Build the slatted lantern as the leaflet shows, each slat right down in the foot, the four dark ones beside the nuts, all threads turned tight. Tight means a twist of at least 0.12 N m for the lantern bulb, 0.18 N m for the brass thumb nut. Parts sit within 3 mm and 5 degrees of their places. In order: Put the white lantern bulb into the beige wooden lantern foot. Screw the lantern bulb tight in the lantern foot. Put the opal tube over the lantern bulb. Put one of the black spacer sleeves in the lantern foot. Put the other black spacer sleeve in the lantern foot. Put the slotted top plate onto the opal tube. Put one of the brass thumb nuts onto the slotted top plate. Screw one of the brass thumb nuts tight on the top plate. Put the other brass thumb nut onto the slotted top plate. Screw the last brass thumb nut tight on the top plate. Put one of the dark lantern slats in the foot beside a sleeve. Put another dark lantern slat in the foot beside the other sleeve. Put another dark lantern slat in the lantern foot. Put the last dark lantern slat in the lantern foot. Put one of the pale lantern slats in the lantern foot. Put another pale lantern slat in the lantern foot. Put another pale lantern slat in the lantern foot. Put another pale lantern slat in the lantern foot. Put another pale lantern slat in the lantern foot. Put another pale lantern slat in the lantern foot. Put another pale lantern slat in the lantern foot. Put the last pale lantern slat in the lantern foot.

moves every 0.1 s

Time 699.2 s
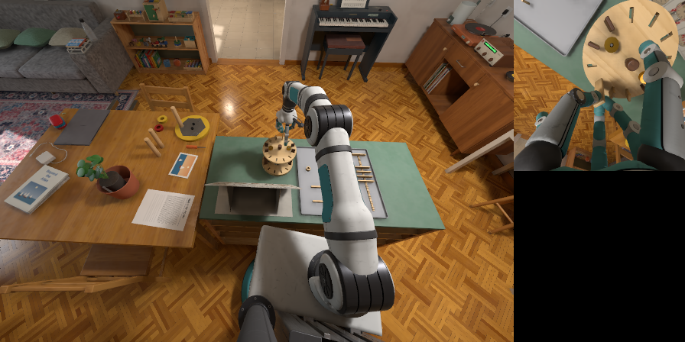C559 R536693430498600501404498527004t500491646i590471645m506508647r494508647l403468642e544588336

R501523498
R501515498
R501511499
R501509499
R501507499
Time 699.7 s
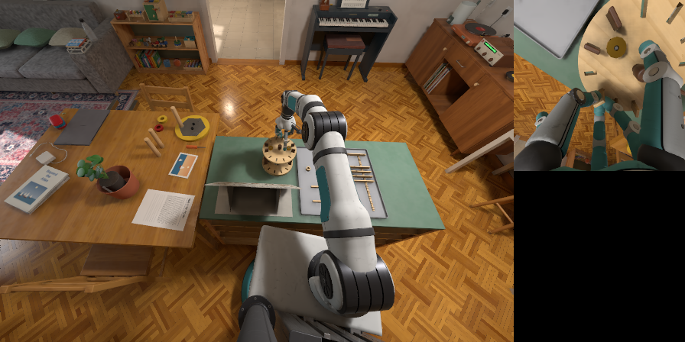C559 R536702430498600502404498527004t500491646i590471645m506508647r494508647l403468642e544594338

R501505498
R501503498
R501501498
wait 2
Rt500508495m496495497r503495497l499500499
Rt500501500m500499500r500499500l499500500
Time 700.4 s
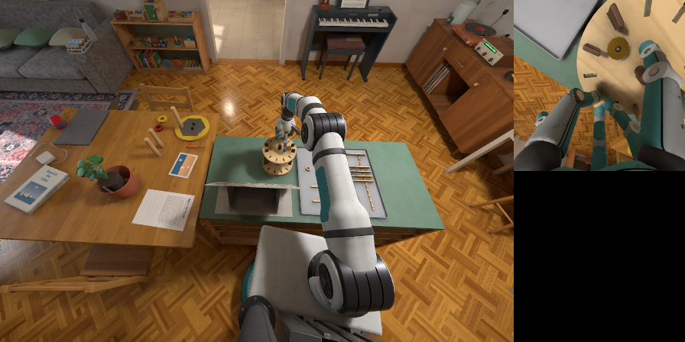C559 R536704430498600502404498527004t500491646i590471645m506509647r494509647l404469642e544595338

Rt500499500m500501500r500501500
Rm500501500r500501500l499499499
Rt500499499m500500499r500500499
R501497499m501501499r500501499l501500501
R502490498t500496499i502499499m502502499r498502499l499500500
R504481497500501500500t500496500
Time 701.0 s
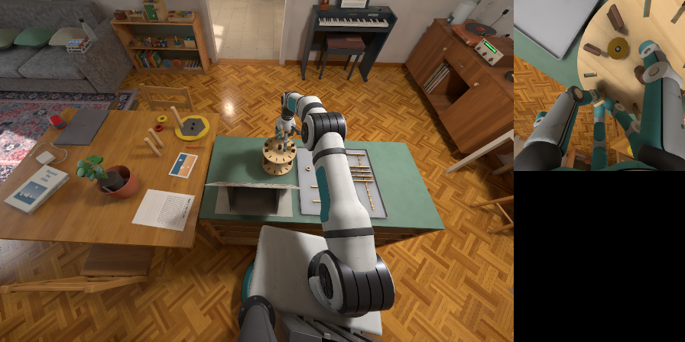C559 R536703430498600502404498527010t500489646i590471645m508511647r492511647l403468642e544594337

R512469494500504500500t500498500i503499499r498502500l498500499
R523462490500506501500i504499498r499501500l496499498
R537465485500510502500t500500501i512496493l491497493
R549474480500514502500t500499501i513496492l493497494
R557485477499516502500i514495490l489496491
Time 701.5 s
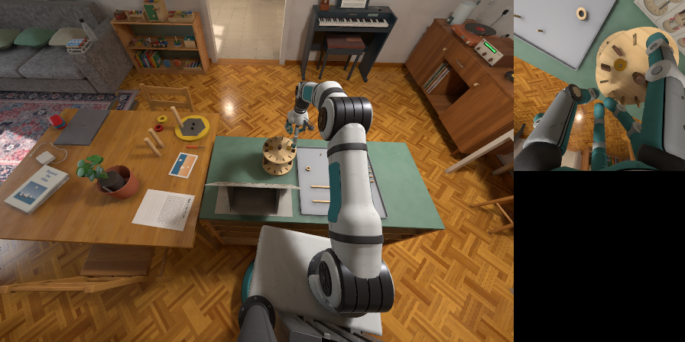C559 R551687424497600503409496542014t500486646i601467639m509512646r491513647l399467639e552576332

R562494475499517502500i511496491l489496491
R564499475499517502500i508497493l491497493
R564499474499517502500l494498494
R563499474499518502500
R563498474499518502500l496499496
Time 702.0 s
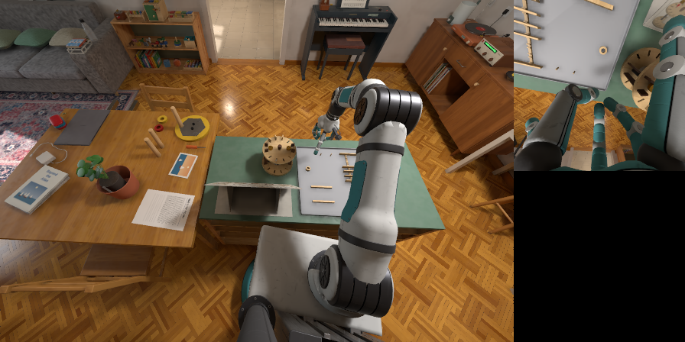C559 R584685411493600503428493569014t500485647i612464630m509512646r491513647l391464632e568568325

R564499474499518502500i501500499l496499496
R564500474499517502500l496499496
R562505475498517502500l496499496
R560512476498517502500
R557522477499516502500
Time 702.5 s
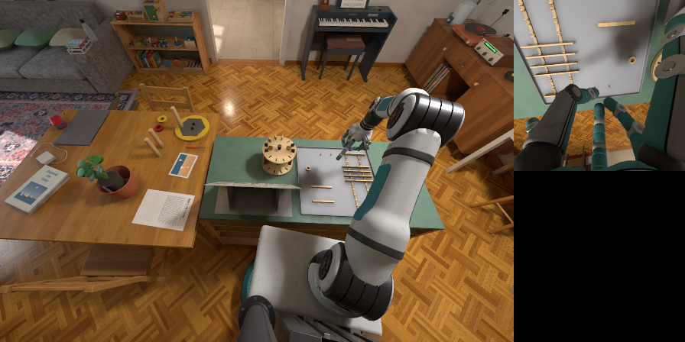C559 R618688398489599503454493589014t500485647i613463629m509512646r491513647l390464632e585570320

R554530478499515501500
R553535478498515501500
R553537479499515502500
R552537479499514502500
R552536478499514501500
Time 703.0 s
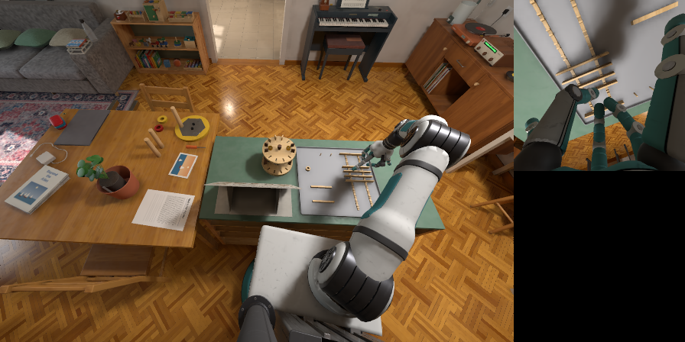C559 R647707387486599504481494598014t500485647i613463629m509512646r491513647l390464632e602588318

R551536479498515501500
R548536480498514501500
R538535484499511501500
R526532488500508500500
R513523494500504500500
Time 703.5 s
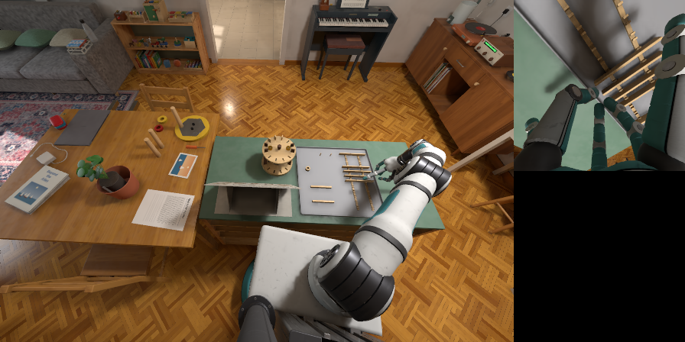C559 R669727377484599504504497600014t500485647i613463629m509512646r491513647l390464632e613617313

R504514498500502499500
R499506499
hold
hold
hold
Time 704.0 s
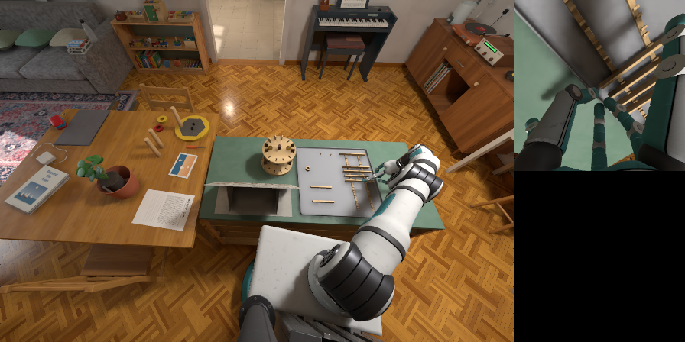C559 R671731377485599504505497600014t500485647i613463629m509512646r491513647l390464632e614623312

hold
hold
R498499500
hold
R498499500
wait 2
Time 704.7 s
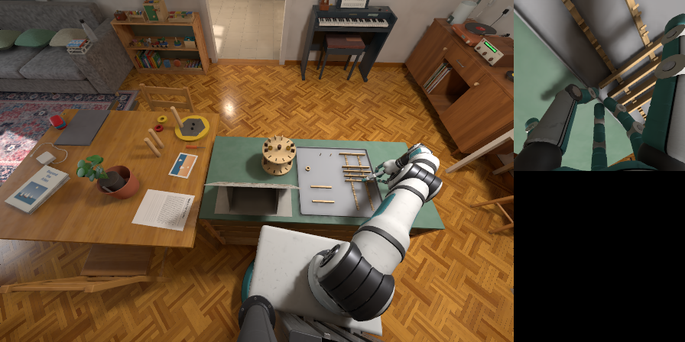C559 R670731377485599504505497600014t500485647i613463629m509512646r491513647l390464632e613623312

R495502499
R491506499
R489510499500499500500
R489512499
R492512500
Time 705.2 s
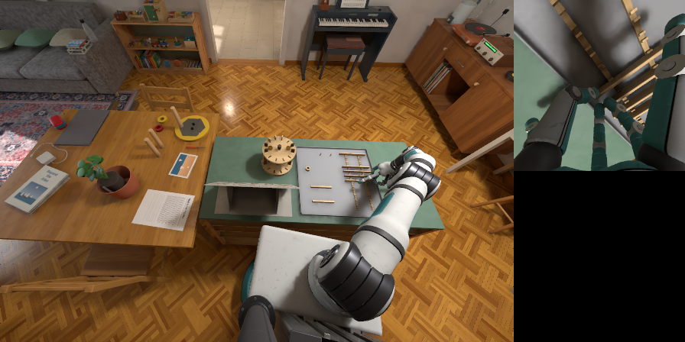C559 R666736377485599504504497600014t500485647i613463629m509512646r491513647l390464632e612622313

R496510500
R498508499
R499505499
R499504498
R500501499
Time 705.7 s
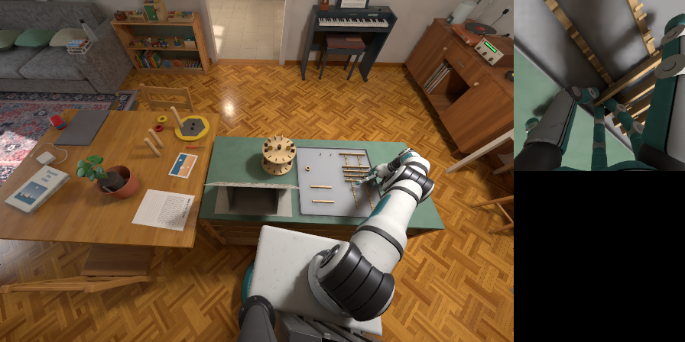C559 R666740377485599504504497600014t500485647i613463629m509512646r491513647l390464632e612627313

hold
R499499499
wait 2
Rt500502500m499499500r501498500l497499497
Rt500505500m497497500r503496500
Rt500505500
Rt500505500m497496500r504495500
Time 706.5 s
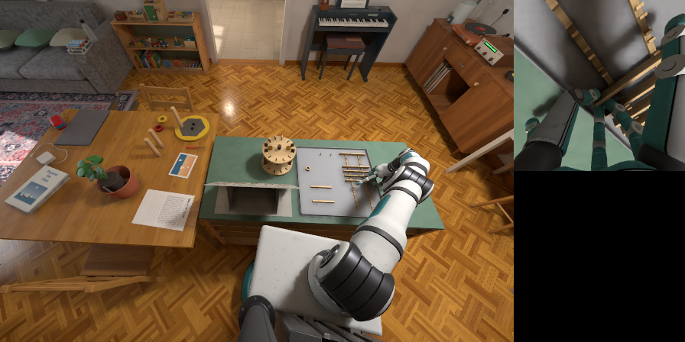C559 R666740378485599504504497600008t500489647i613463629m507510647r492510647l390464632e612627313

Rt500505500m497496500r504495500
Rt500501500m499498500r502498499
Rt500506496i498500502m497496497r504495496l498499498
Rt500511492i495501504m494492493r506491492l501500501
R498498499t500514490i494502505m492490492r508489491l505501504
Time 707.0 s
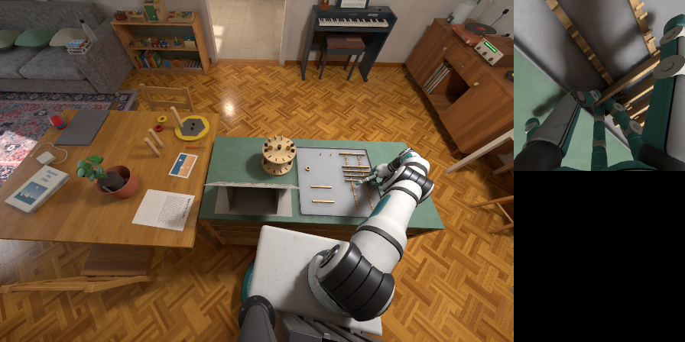C559 R666740378485599504504497600005t500491647i611464630m507509647r494508647l390464632e612627313

R498493499i494502505m493491493l507502505
R496487500t500513492i494502505r508490493l507502506
R487481500500502500500i494502505l506502505
R474479499499504499500i494502504l506502504
R462479498498507498500i494502504l504502503
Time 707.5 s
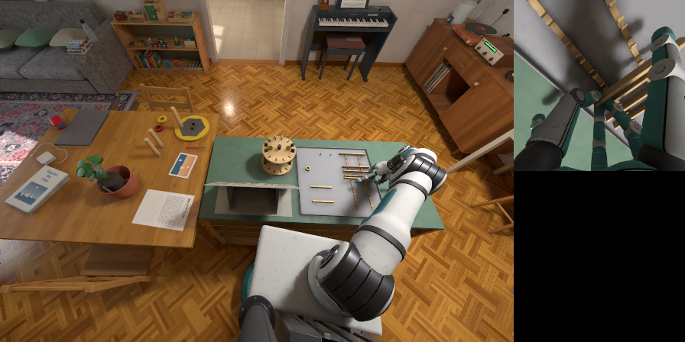C559 R660734378485599504508497600004t500491646i602467638m506508646r494508647l399467639e611613315

R453482498498508498500i494502504l501501501
R447483498498510497500i493502504
R440483498498511497500i493502504l497499498
R435482498498512497500i494502503
R434482497497512497500i495502503
